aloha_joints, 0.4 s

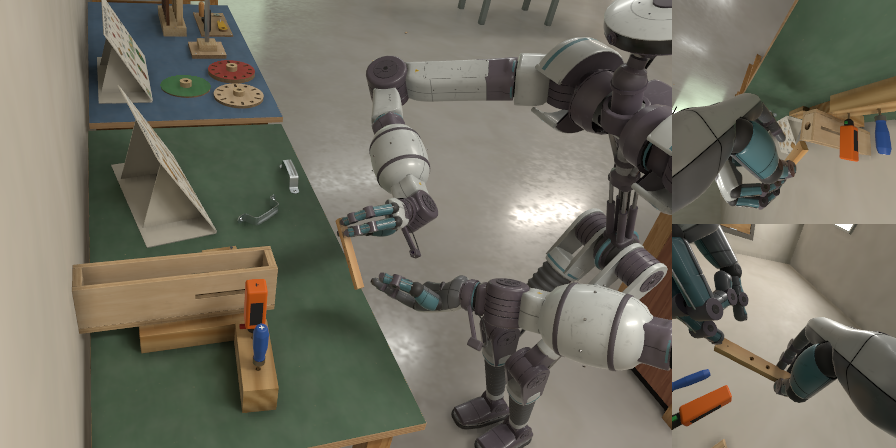R joints 96 40 -105 116 -58 -67 80, 753 6 1095, 99 2 -10, 6 61 79, 16, tips 21 37 154, 30 73 155, 6 74 155. L joints 100 63 -105 120 -36 -7 -31, 710 110 1030, 83 -50 23, 16 61 77, 24, tips 22 -27 154, 22 -88 155, 9 -54 93. Torso joints 488. Base. Camera 1276 921 1888, -38 -71 -60, -92 38 13
[1.752, 1.100, -1.829, 2.088, -0.632, -0.118, -0.546, 0.20, 0.022, -0.027, 0.154, 0.022, -0.088, 0.155, 0.009, -0.054, 0.093, 1.672, 0.706, -1.828, 2.025, -1.009, -1.176, 1.391, 0.14, 0.021, 0.037, 0.154, 0.030, 0.073, 0.155, 0.006, 0.074, 0.155, 0.488, 0.000, 0.000, 0.000]

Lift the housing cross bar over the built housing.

[1.753, 1.099, -1.831, 2.087, -0.631, -0.118, -0.546, 0.20, 0.021, -0.026, 0.153, 0.022, -0.089, 0.155, 0.008, -0.054, 0.093, 1.672, 0.707, -1.828, 2.024, -1.009, -1.176, 1.392, 0.01, 0.024, 0.059, 0.148, 0.029, 0.059, 0.150, 0.006, 0.068, 0.153, 0.488, -0.005, 0.040, -0.025]
